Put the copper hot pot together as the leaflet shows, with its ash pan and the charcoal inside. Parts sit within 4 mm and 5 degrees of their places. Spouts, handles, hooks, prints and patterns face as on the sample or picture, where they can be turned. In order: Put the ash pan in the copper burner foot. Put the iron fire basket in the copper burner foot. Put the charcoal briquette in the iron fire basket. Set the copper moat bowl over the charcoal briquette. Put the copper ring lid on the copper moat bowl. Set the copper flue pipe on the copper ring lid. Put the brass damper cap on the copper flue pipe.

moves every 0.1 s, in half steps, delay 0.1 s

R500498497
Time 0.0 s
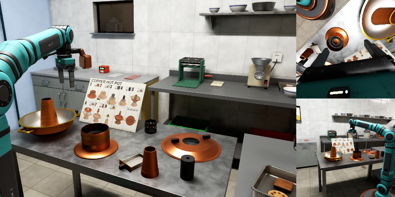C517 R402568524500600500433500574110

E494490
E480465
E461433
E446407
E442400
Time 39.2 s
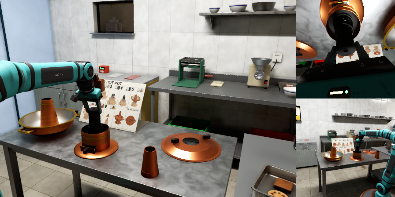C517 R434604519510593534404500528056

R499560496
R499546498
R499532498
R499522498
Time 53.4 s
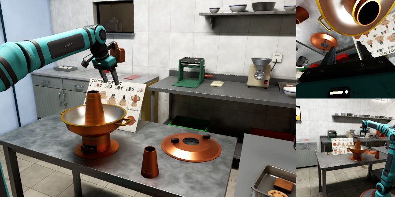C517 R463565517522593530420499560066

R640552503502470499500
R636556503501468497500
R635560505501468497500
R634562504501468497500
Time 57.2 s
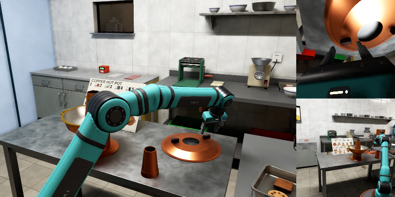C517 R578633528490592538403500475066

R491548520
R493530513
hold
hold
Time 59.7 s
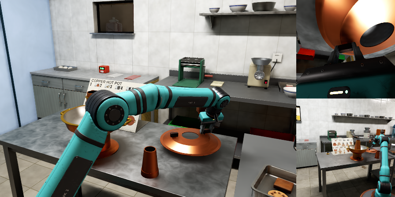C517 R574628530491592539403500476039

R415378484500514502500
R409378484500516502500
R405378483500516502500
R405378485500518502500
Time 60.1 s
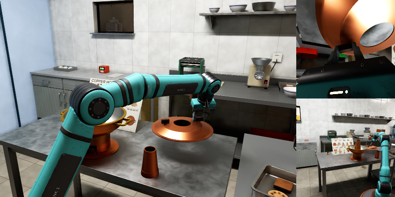C517 R561610528494592539401500484039

R405376484500518502500
R405378484500520502500
R403380482500520502500
R399382483500522502500
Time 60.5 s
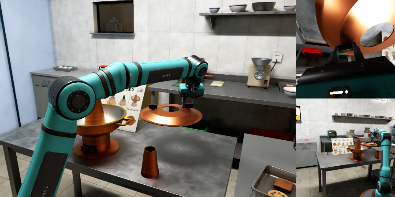C517 R546591526498592539400500494039

R395388482500522502500
R388394481500522502500
R384400481502522502500
R379410479502520502500
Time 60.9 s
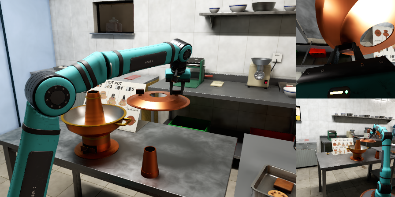C517 R530574523503592539400500507039

R372418477502520502500
R366432475500520502500
R361442475500520502500
R357454474500520502500
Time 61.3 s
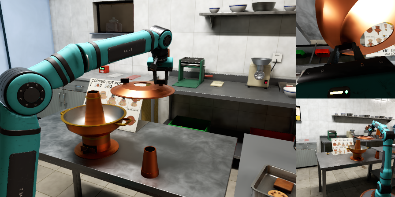C517 R510562520508592539402500519039

R354464475500518502500
R352474473500518502500
R352480471501516502500
R352488472501514504500
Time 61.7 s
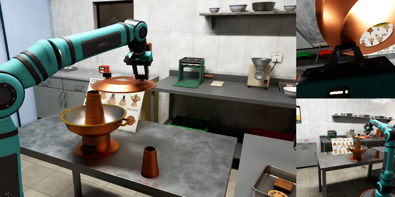C517 R487557516512592538404501529039

R357496472501512504500
R369504475501510504500
R386512478501508502500
R410518483
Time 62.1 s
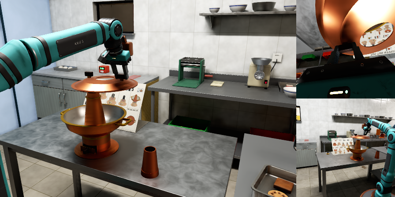C517 R465557512515592537407501536039

R435524487
R459534490
R478544494
R491546495
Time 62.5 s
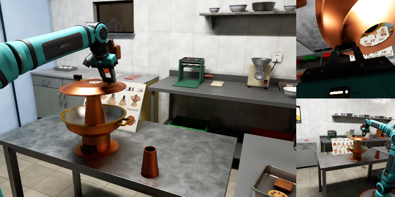C517 R455562511516592536407501537039

R497544497
R499530496
hold
hold
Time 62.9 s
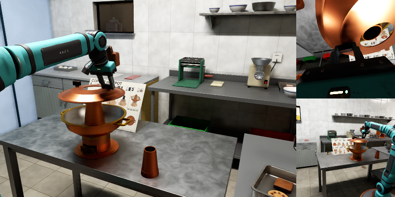C517 R455569511516592536407501537039

hold
R499496498501500504500
hold
hold
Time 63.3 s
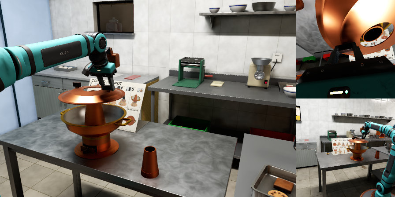C517 R455569510515592536407500537039

hold
R497514499503502501500
R499534498
R499558498
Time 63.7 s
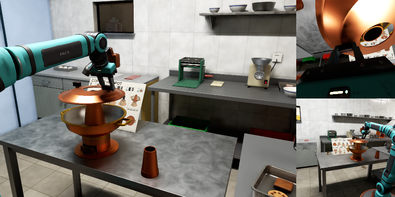C517 R455570511515592537407500538039

R499570498
R499578498
R497580499
R499572498
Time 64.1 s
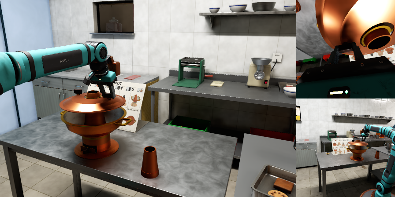C517 R455582511516592537408500538039

R499558498
R498542496
R497528497
R497514497
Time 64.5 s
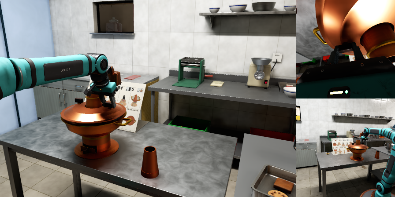C517 R455592511515592537408500538039

hold
hold
R499498498
hold
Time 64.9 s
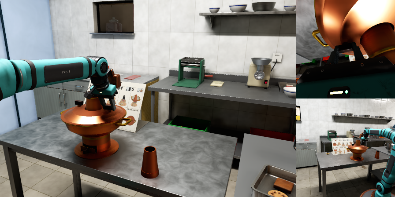C517 R455593511515592537408500538039

hold
R499498498500500500516
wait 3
R498490496
R498474494
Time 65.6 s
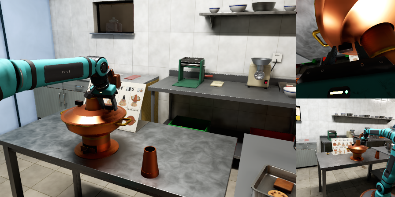C517 R455593511515592536408500538055

R497456488502502499500
R499440481
R508434468500506500500
R525438451498510501500
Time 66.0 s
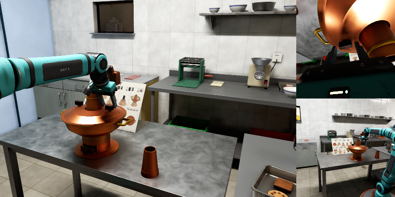C517 R455587509516592537408500539055

R546452428498516501530
R564468408498522501500
R577492395496526502500
R584514392496530502500
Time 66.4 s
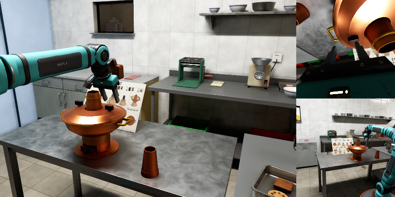C517 R462580498518592535412500547055

R585536393497532502500
R585552397497534502500
R584566403497534502500
R584574408494534502500
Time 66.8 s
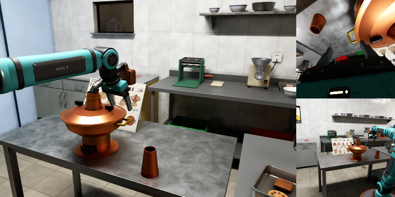C517 R475585482522593530421499561085

R582582413496534501500
R580588415496532501500
R576588426496528501500
R569588438496524502500
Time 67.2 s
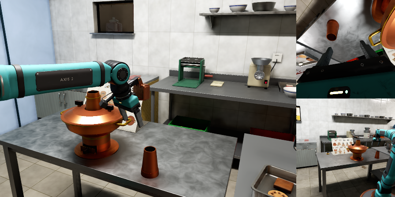C517 R489598468525594524433499574085

R556582456497518500500
R541572474500512500500
R527552488500508500500
hold
